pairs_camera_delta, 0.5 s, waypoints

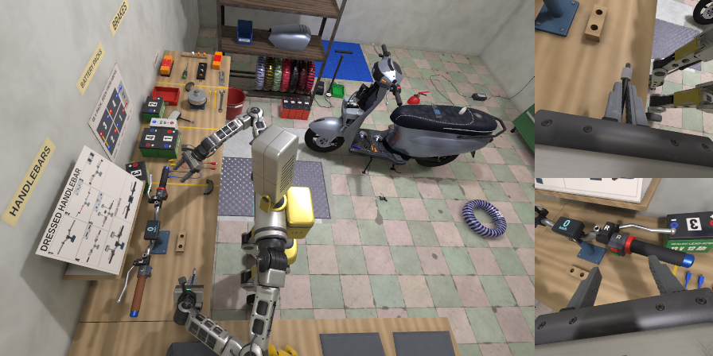R -419 -19 1276, -73 66 21, -55 -73 40, 70. L -322 441 1161, -11 -21 97, 99 4 12, 8. Base. Camera 1353, 12 -54 -83

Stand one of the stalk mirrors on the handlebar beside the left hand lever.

R: position x=+0 y=+0 z=+0 | L: position x=+0 y=+0 z=+0 rotation rx=-0.2 ry=+0.0 rz=+0.0 grip=-8 | base forward=+0 left=+0 turn_left=+2.8
